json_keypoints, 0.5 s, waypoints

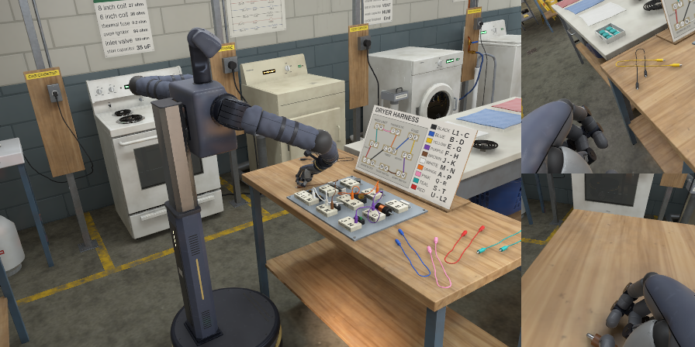R 431 -54 -2, -51 9 -86, 16 99 0, 2, tips 19 34 104, 18 60 108, 6 44 67, -10 40 59, -22 41 53. L 319 432 271, -6 -33 -94, -99 17 0, 13, tips 17 -27 106, 18 -67 108, 6 -44 74, -10 -40 66, -21 -39 60. Base. Camera -594 -1679 865, 42 82 -38, 87 -49 -8
{"right": {"points": [491.6, -64.7, 101.0, 428.8, -65.1, -1.9, 432.5, -43.1, -1.8], "thumb": [18.5, 34.5, 103.9], "index": [18.1, 59.7, 107.9], "middle": [6.5, 43.9, 67.0], "ring": [-9.9, 40.4, 59.1], "little": [-21.7, 40.7, 53.0]}, "left": {"points": [326.0, 472.0, 384.2, 302.6, 434.8, 271.3, 335.6, 429.2, 271.3], "thumb": [17.2, -26.8, 106.4], "index": [17.6, -66.8, 108.0], "middle": [6.3, -43.6, 74.5], "ring": [-10.1, -39.7, 65.8], "little": [-21.5, -39.1, 59.7]}, "base": [0.0, 0.0, 0.000]}

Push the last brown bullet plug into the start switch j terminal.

{"right": {"points": [515.3, -69.7, 122.3, 451.4, -76.2, 19.5, 457.1, -42.0, 19.6], "thumb": [16.7, 26.1, 106.5], "index": [17.2, 67.6, 108.0], "middle": [6.5, 43.4, 74.1], "ring": [-9.9, 40.6, 64.5], "little": [-21.2, 39.1, 59.4]}, "left": {"points": [326.5, 471.9, 384.1, 303.1, 434.7, 271.2, 336.0, 429.1, 271.1], "thumb": [17.2, -26.6, 106.2], "index": [17.6, -67.0, 108.0], "middle": [6.3, -43.7, 74.2], "ring": [-10.2, -39.8, 64.9], "little": [-20.7, -39.1, 59.3]}}
